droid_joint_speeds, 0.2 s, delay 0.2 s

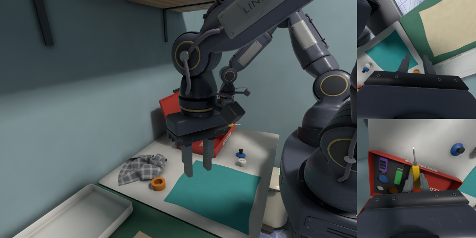R joints 6 33 6 111 -36 42 3, 430 -222 94, 0 0 -100, -41 91 0, 17. L joints -22 2 -35 120 -22 56 -35, 332 315 211, 0 -1 -100, 57 82 0, 35. Torso joints 537. Base. Camera 190 631 451, 47 -81 -36, -87 -49 -4

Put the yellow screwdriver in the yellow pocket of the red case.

[0.01, 0.19, -0.01, -0.40, 0.11, 0.18, 0.48, 0.99, 0.00, 0.00, 0.00, 0.00, 0.00, 0.00, 0.00, 0.68, 0.000, 0.000, 0.000, 0.00]
